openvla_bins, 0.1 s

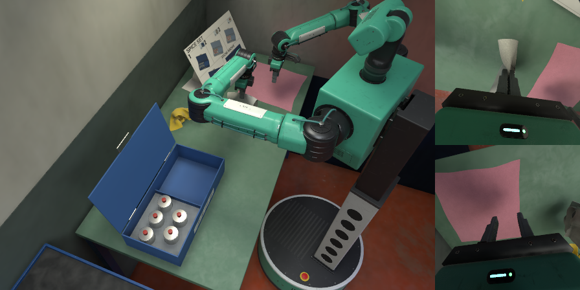R 288 -337 1716, 1 62 78, -37 73 -58, 42. L 115 -230 1600, 0 62 78, 34 -74 59, 3. Base. Camera 2135, -1 -62 -78

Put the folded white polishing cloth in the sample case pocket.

128 128 128 128 128 128 96 122 129 119 128 129 129 1 128 128 128
